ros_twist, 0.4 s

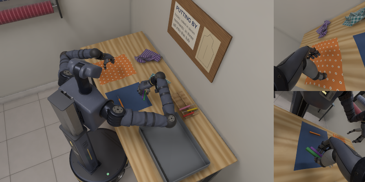R 418 -171 104, 4 2 -100, -59 81 0, 19, tips 15 29 125, 21 63 125, 4 63 125, -13 61 121, -28 59 110. L 444 205 145, 0 0 -100, -100 0 0, 70, tips 15 -4 125, 21 -89 125, 4 -89 125, -12 -90 122, -28 -92 108. Base. Camera -387 -736 1414, 48 38 -79, 63 -78 1

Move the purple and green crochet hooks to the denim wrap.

right_twist: {linear: {x: -0.141, y: 0.155, z: -0.030}, angular: {x: 0.03, y: -0.03, z: 0.62}}
right_gripper: {position: 0.004}
right_thumb: {thumb_x: 0.000, thumb_y: 0.000, thumb_z: 0.000}
right_index: {index_x: 0.000, index_y: 0.000, index_z: 0.000}
right_middle: {middle_x: 0.000, middle_y: 0.000, middle_z: 0.000}
right_ring: {ring_x: 0.000, ring_y: 0.000, ring_z: 0.000}
right_little: {little_x: 0.000, little_y: 0.000, little_z: 0.000}
left_twist: {linear: {x: 0.000, y: 0.000, z: 0.000}, angular: {x: 0.00, y: 0.00, z: 0.00}}
left_gripper: {position: 0.070}
left_thumb: {thumb_x: 0.000, thumb_y: 0.000, thumb_z: 0.000}
left_index: {index_x: 0.000, index_y: 0.000, index_z: 0.000}
left_middle: {middle_x: 0.000, middle_y: 0.000, middle_z: 0.000}
left_ring: {ring_x: 0.000, ring_y: 0.000, ring_z: 0.000}
left_little: {little_x: 0.000, little_y: 0.000, little_z: 0.000}
cmd_vel: {linear: {x: 0.000, y: 0.000}, angular: {z: 0.000}}
